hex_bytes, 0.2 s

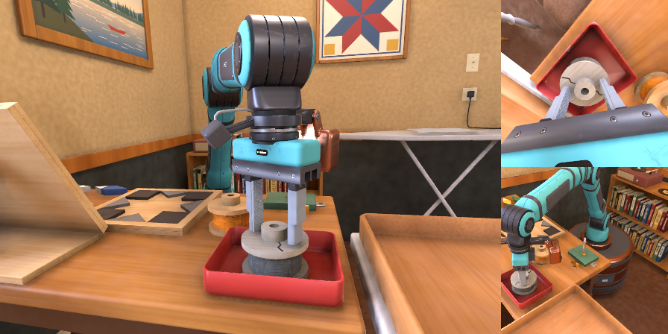R 28 155 363, -1 100 0, -74 -1 67, 55. Camera 1023, -1 19 98, 100 3 0

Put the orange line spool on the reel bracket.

7FF8037EC8008008007ED
